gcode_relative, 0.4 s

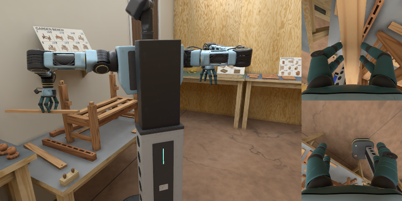R 218 -468 411, 0 0 -100, -100 0 0, 112, tips 19 -66 131, 19 66 131, -19 66 131, -19 -66 131. L 328 561 293, -17 6 -98, 89 -42 -18, 38, tips 19 27 130, 19 -28 131, -19 -27 130, -19 27 131. Base. Camera -915 273 648, 92 -27 -27, -29 -96 -3

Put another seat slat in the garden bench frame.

T2 G91 G1 X10.8 Y-71.1 Z75.7 A-5.2 B-3.1 C13.8 S23.8
